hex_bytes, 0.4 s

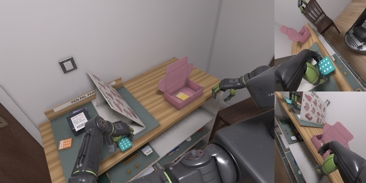R 377 656 641, -16 98 9, -88 -19 44, 40, tips 15 19 124, 24 74 125, 7 74 126, -10 40 66, -22 39 60. L -152 693 442, -15 98 9, -84 -8 -54, 54, tips 15 -12 124, 24 -81 125, 6 -81 125, -10 -43 56, -22 -42 51. Base. Camera 785, -8 66 75, 99 12 0

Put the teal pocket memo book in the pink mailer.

7FF7F57FC8008008009528008008008008008008008008008008008008008008008F62A969C75C61D77598A800800800800800800800800800800800800800800800800800800
